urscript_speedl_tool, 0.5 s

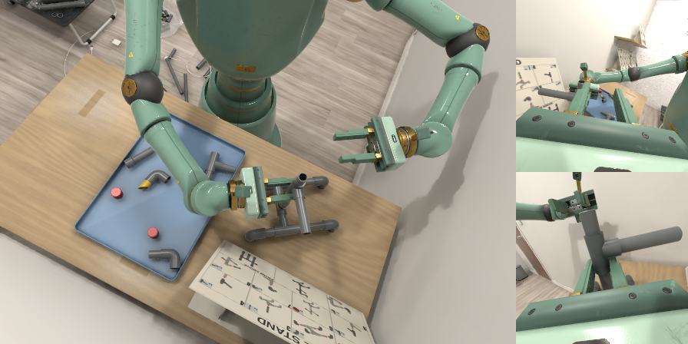R 175 715 247, 99 1 15, 15 1 -99, 25. L 257 606 306, -99 0 -15, -15 0 99, 42. Base. Camera 921, 12 92 37, 99 -12 0

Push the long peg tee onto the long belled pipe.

speedl(in_tool([-0.013, 0.001, -0.002, 0.00, -0.01, 0.00]), a=5) # right
rq_move(144) # right
speedl(in_tool([0.000, 0.000, 0.000, 0.00, 0.00, 0.00]), a=5) # left
rq_move(158) # left
set_base([0.000, 0.000, 0.000])
